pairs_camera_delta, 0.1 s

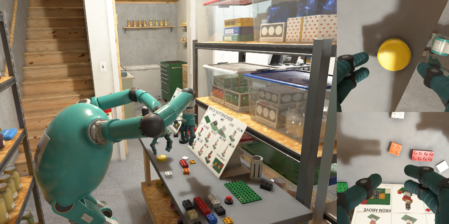R 100 144 1301, 3 96 29, -38 -25 89, 30, tips 0 -24 146, 12 23 147, -12 23 146. L -39 222 1506, 3 96 28, -85 17 -50, 65, tips 0 42 145, 12 -40 146, -12 -41 146. Base. Camera 683, -3 -96 -27

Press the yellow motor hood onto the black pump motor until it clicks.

R: position x=+0 y=+0 z=+0 thumb thumb_x=+0 thumb_y=+0 thumb_z=+0 index index_x=+0 index_y=+0 index_z=+0 middle middle_x=+0 middle_y=+0 middle_z=+0 | L: position x=+0 y=+3 z=+0 grip=+1 thumb thumb_x=+0 thumb_y=+0 thumb_z=+0 index index_x=+0 index_y=+0 index_z=+0 middle middle_x=+0 middle_y=+0 middle_z=+0 | base forward=+0 left=+0 turn_left=+0.0
